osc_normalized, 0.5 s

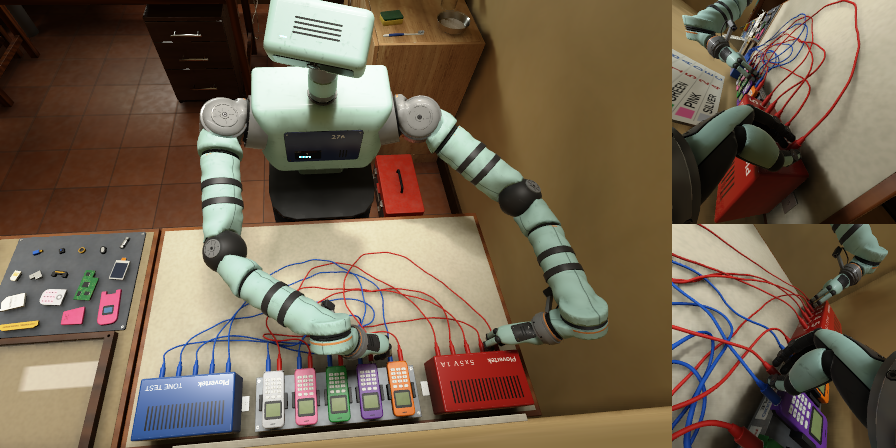R 587 79 53, 12 -1 -99, 1 100 0, 11, tips 14 27 105, 20 50 105, 4 50 105. L 589 372 52, 11 0 -99, -2 100 0, 12, tips 15 -28 104, 20 -52 106, 6 -53 105. Base. Camera 739 -46 892, -51 8 -86, 9 100 4

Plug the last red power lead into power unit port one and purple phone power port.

[-0.083, -0.004, -0.010, 0.002, -0.551, 0.010, 0.58, -0.002, -0.006, -0.001, 0.000, 0.009, -0.001, 0.011, 0.011, -0.002, -0.089, -0.007, -0.007, 0.003, -0.550, -0.027, 0.58, -0.010, 0.007, -0.002, 0.000, -0.007, -0.002, -0.006, -0.004, 0.000, 0.000, 0.000, 0.000]
